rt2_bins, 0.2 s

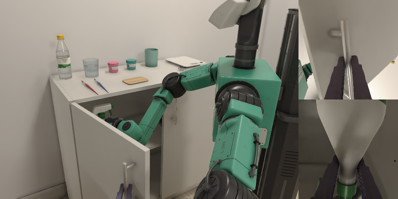R 623 -132 210, 83 -52 -19, 53 85 0, 31. L 365 251 210, 17 -98 0, 98 17 0, 12. Camera 155 809 742, 22 -90 -38, -97 -24 0

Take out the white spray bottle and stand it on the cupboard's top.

0 106 158 136 128 128 134 188 128 128 128 128 128 128 255
